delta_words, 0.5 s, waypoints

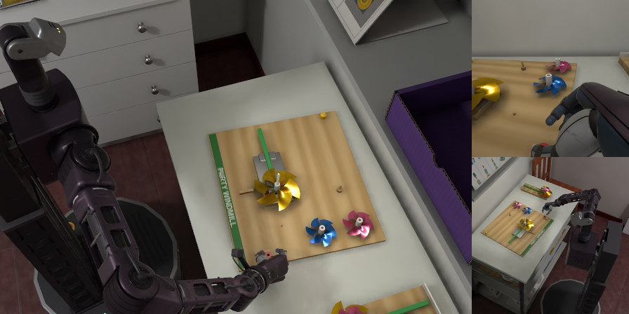R 77 1301 533, -10 72 69, 99 0 15, 17, tips 13 19 104, 12 60 105, 6 37 62, -8 34 55, -18 33 50. Base. Camera 1358, -1 85 53, 100 1 0

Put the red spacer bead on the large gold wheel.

R left 3 down 36 away 4 ccw 2 close 1t500500500i500500500m500500500r500500500l500500500 B500500500
